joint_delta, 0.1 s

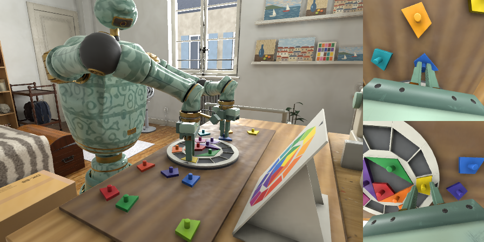R joints 110 25 -116 99 116 -78 80, 494 -104 840, 0 0 -100, 24 -97 0, 32. L joints 72 34 -65 94 109 -122 -8, 530 179 832, -1 -1 -100, 98 -22 0, 11. Torso joints 253. Base. Camera 782 -724 1143, -44 86 -26, 89 46 -1

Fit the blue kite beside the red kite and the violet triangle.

R501500501500502499500500 L502500500500503498501489 B500500500
